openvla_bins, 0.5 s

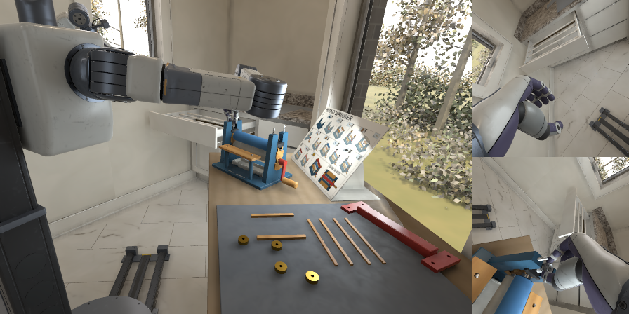R -13 -162 1072, 17 84 52, -68 -29 68, 6, tips 15 32 125, 15 63 125, 7 45 64, -10 42 58, -22 41 52. L -572 -398 1109, -5 94 35, -28 32 -90, 42, tips 15 -18 125, 21 -75 125, 4 -76 125, -12 -76 122, -27 -78 109. Base. Camera 1258, 4 -94 -35

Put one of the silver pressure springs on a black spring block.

128 132 129 128 128 128 11 127 120 130 127 133 130 128 128 128 128 128 128 128 128 128 128 128 128 128 128 128 112 128 128 128 128 128 128 128 128 128 128 128 128 128 128 128 128 128 128
